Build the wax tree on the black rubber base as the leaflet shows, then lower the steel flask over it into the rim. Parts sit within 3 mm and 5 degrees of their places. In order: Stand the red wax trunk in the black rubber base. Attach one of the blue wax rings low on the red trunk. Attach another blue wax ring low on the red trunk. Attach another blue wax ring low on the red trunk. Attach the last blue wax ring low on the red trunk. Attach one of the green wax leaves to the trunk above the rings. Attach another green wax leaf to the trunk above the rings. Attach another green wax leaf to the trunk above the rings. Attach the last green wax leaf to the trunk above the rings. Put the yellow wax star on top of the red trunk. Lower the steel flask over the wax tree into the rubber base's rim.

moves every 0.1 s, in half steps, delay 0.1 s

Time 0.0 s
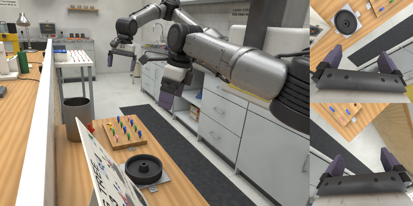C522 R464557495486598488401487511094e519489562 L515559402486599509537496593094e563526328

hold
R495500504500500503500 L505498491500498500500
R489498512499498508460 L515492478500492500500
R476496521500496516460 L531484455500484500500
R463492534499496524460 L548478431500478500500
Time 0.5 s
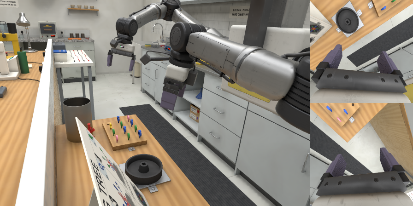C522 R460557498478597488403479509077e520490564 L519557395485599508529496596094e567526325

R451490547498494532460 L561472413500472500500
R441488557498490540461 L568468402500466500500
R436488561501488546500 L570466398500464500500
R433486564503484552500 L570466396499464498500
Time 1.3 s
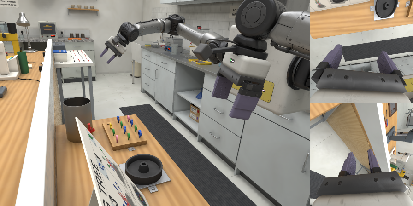C522 R437552521428566478434425491034e531515584 L548543354483598501482495598094e614523305

R475494523501490524500 L536482446499482498500
R487496513500496513500 L521490468499490498500
R494498505 L507496487
R498500501501500502500 L502498496500498500500
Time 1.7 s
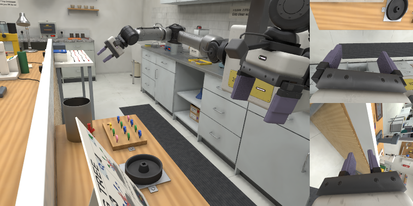C522 R434551523424560476441420489034e533524586 L552541349483599500476496597094e623524304

hold
hold
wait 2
R498500501501500502500
R495500504502498506500
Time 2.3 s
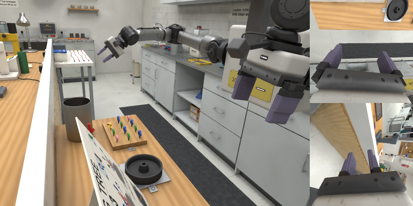C522 R434551523423559476442420488034e533524586 L552541348483599500475496597094e622524304

R494500505505496509500
R491500505507494512500
R487500506511494517500e501510502
R485500507513492520500e501514502
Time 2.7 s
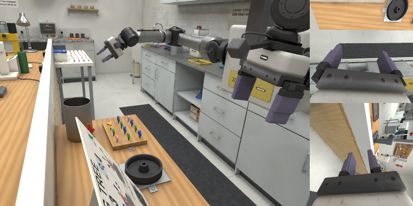C522 R432551524419553476450416482034e533528587 L552541348483599500475496597094e622524304

R485498507517490522500e502522503
R484500502519488523500e500526503
R485500497521486527500e500528500 Le502500499
R484500492524484530500
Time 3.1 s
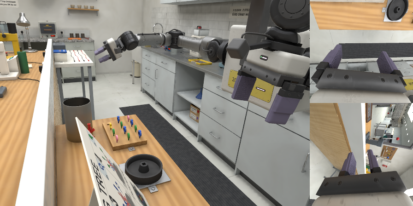C522 R429551525413542475467412466034e533532587 L552541348483599500475496597094e622524304

R484500487527480534500 Le500498500
R485500478531478536500
R489496467533476538500e494604492
R494508457536474538500e491618492
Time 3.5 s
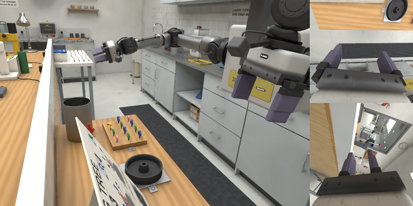C522 R426551523408527471493416446034e533532587 L552541348483599500475496597094e623523304

R496500424543466548500e477610480
R495502394555458559500e464586470
R499502380558456564500e461570467
R512502390553460557500e465546469
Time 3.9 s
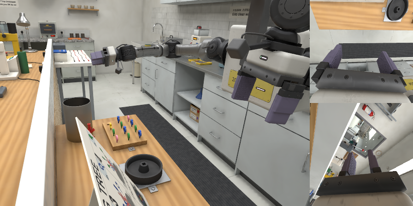C522 R426552504413505451539447425034e528549583 L552541348483599500475496597094e623523304

R523508400550464553500e469534471
R529510395551462554500e467532468
R535512383553460557500e463528463
R541514378555460559500e460524460
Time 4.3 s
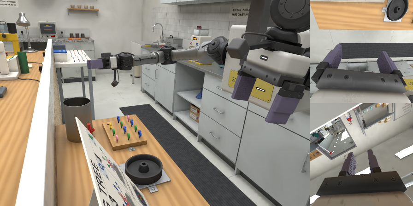C522 R431554484427496431569492428034e521556576 L552541349483599500475496597094e623523304

R548520377554460562500e458518457
R553524381554460564500
R559530384555458566500
R560534389556458568500e455494454
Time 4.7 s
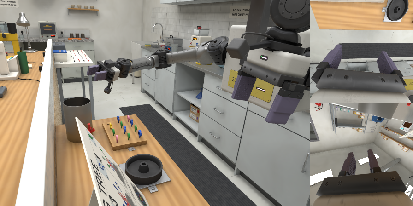C522 R444560456456501410574558465034e511558566 L552541348483599500475496597094e623523304

R559538397555460569500e456492451
R555542408556460570500e457488450
R549544420554462572500
R543544432553462570500
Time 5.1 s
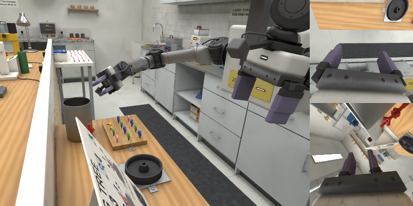C522 R455569437477522405536593513034e502556555 L552541348483599500475496597094e623523304

R536544443553464570500e463472450
R524542453550466570500e465464453
R514538463548468569500e470462455
R506534472545470566500e474464457
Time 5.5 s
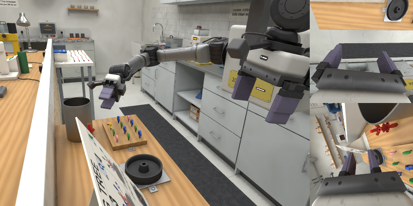C522 R460576428483543412487588546034e495549546 L552541348483599500475496597094e623523304

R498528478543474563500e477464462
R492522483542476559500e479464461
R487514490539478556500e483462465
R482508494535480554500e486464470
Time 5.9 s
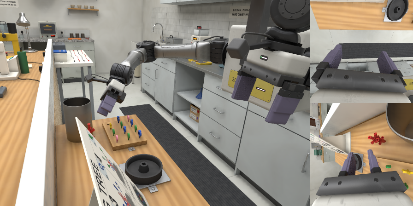C522 R458581424473561425440550562034e490541538 L552541348483599500475496597094e623523304

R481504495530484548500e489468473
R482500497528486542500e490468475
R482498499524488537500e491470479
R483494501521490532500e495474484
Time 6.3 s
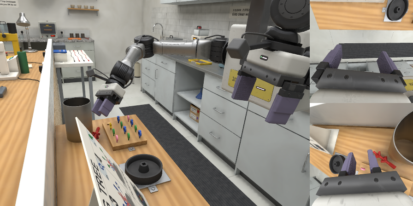C522 R454582424461565434423517562034e488534532 L552541348483599500475496597094e623523304

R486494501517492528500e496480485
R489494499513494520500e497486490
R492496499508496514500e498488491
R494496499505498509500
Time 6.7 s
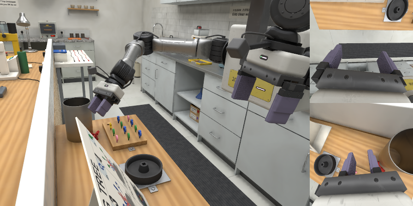C522 R452580423455564438420502560034e488531530 L552541348483599500475496597094e623523304

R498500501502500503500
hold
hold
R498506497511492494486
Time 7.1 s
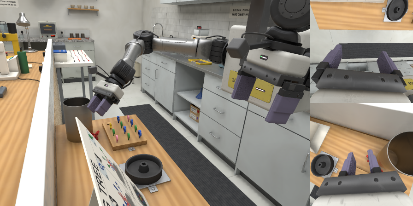C522 R451580424454564438420500559034e488530530 L552541348483599500475496597094e622524304

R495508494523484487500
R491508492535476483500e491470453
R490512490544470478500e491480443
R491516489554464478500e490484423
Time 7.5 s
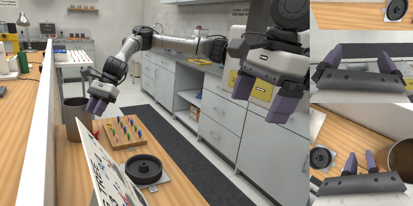C522 R450583422472582450411498546020e486524521 L552541349483599500475496597094e623523304

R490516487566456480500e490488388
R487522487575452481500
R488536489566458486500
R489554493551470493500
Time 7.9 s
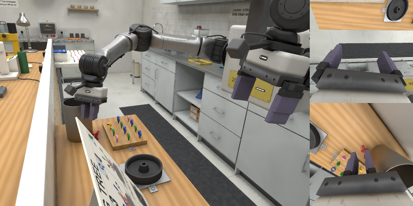C522 R447587420494599489401496514020e485524496 L552541348483599500475496597094e623523304

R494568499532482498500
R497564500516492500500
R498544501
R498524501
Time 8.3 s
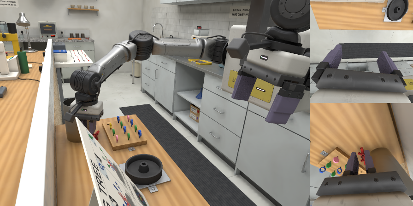C522 R446600419496600504400495505020e486530486 L552541348483599500475496597094e622523304

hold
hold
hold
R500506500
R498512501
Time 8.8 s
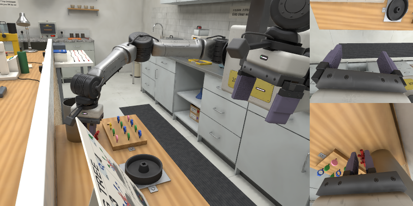C522 R446601419495600504400495505020e486531486 L552541348483599500475496597094e623523304

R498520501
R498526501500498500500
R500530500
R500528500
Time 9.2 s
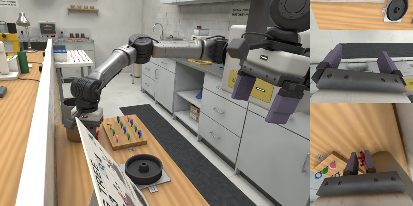C522 R446605420495600504400495504020e486534485 L552541348483599500475496597094e623523304

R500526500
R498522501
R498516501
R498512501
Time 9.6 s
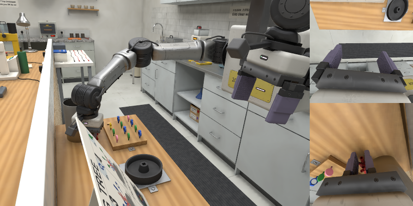C522 R446611420495600504400495504020e487537485 L552541348483599500475496597094e623523304

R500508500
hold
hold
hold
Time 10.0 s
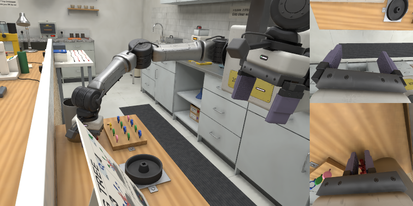C522 R446612420495600504400495504020e487538484 L552541348483599500475496597094e623523304

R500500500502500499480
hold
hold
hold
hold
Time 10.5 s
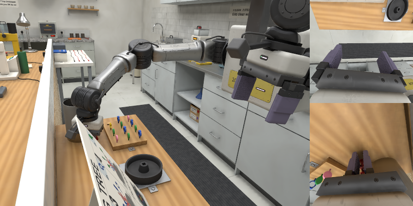C522 R446612420496600504400496504009e487538484 L552541348483599500475496597094e623523304

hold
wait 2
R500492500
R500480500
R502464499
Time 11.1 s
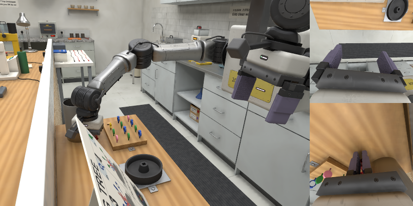C522 R446609420496600504400496504009e487537484 L552541348483599500475496597094e623523304

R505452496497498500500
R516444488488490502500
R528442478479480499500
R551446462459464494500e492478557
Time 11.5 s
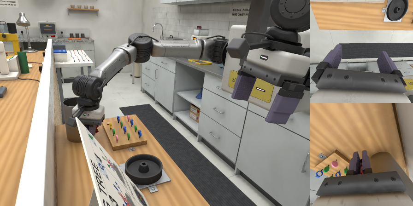C522 R450598416496600493400496494009e486531490 L552541348483599500475496597094e623523304

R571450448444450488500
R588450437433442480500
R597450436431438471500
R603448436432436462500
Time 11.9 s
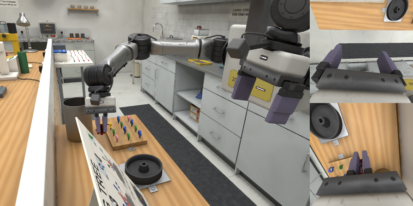C522 R469587404524584452411499454009e484536502 L552541349483599500475496597094e623523304

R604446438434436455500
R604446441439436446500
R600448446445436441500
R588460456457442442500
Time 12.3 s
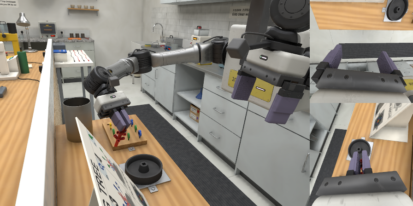C522 R490575392573543447441501419009e487554494 L552541349483599500475496597094e623523304

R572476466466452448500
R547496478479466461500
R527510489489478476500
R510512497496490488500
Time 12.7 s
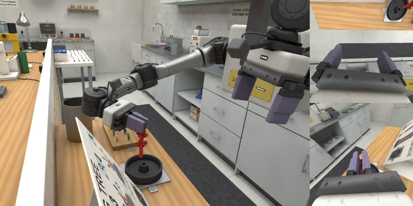C522 R498575388590517460460501409009e493564480 L552541348483599500475496597094e623523304

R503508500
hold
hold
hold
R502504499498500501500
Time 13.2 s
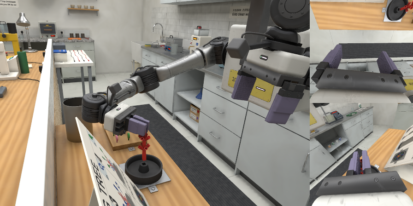C522 R499576388591515461461501408009e493565479 L552541348483599500475496597094e623523304

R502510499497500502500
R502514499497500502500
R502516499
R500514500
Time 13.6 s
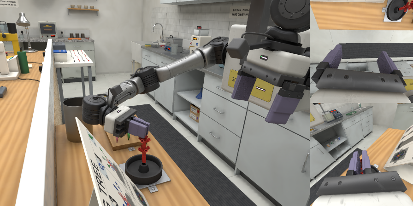C522 R499579388591516461461499408009e494566479 L552541348483599500475496597094e623523304

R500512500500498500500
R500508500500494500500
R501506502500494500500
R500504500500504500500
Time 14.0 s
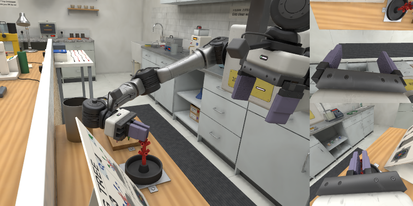C522 R499580388592516464463499407009e495566477 L552541348483599500475496597094e623523304

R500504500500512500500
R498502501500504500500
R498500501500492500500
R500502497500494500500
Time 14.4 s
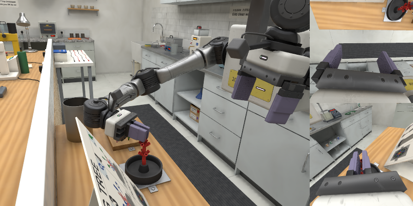C522 R499581388591516462462499408009e495567478 L552541349483599500475496597094e623523304

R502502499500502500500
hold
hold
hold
